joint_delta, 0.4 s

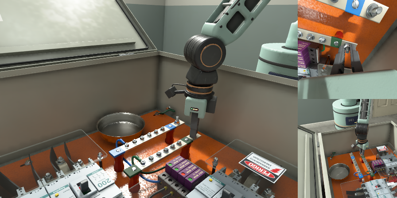R joints -9 64 -21 86 34 36 32, 636 -59 692, 0 0 -100, -88 -47 0, 12. Torso joints 92. Camera 1042 218 1005, -61 -69 -39, -76 65 2

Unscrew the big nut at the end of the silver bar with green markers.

R584480628498303469025495
